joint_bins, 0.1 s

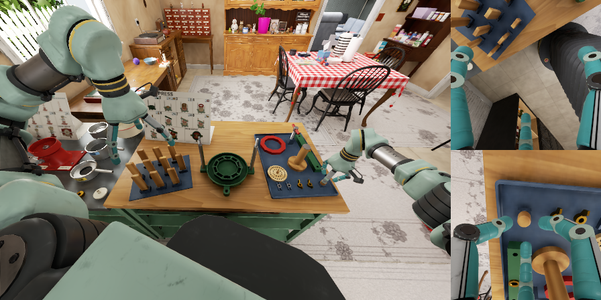R joints 75 26 -88 49 -125 93 86, 627 -260 77, 0 0 -100, 0 100 0, 41, tips 0 -29 147, 24 14 147, -25 14 147. L joints 102 78 -69 130 -126 148 -71, 293 379 366, 0 0 -100, 36 -93 0, 142, tips 0 82 147, 71 -41 147, -71 -41 147. Torso joints 429. Base. Head 22 47. Camera 88 41 667, 64 25 -73, 38 -93 1

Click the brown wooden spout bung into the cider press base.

126 126 128 124 128 126 127 75 128 128 128 128 128 128 128 128 128 128 128 128 128 128 128 128 255 128 128 128 128 128 128 128 128 128 128 128 128 128 128 128
